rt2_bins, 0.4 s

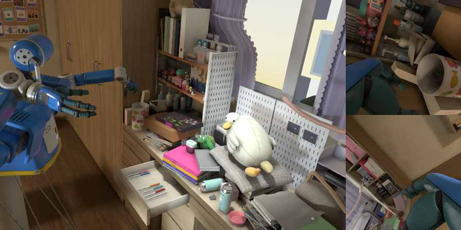R 363 -343 725, 93 34 -16, 32 -94 -12, 96, tips 15 -12 123, 21 106 124, 4 106 125. L 439 670 395, -21 40 -89, -80 -59 -8, 29, tips 15 -16 125, 15 -77 125, 7 -44 74. Base. Camera 523 -1159 1034, 11 91 -39, 99 -9 6

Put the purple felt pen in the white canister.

0 128 128 128 128 128 128 0 128 128 128 128 128 128 128 128 128 90 97 139 128 128 128 176 128 128 128 128 128 128 128 128 128 128 128 128
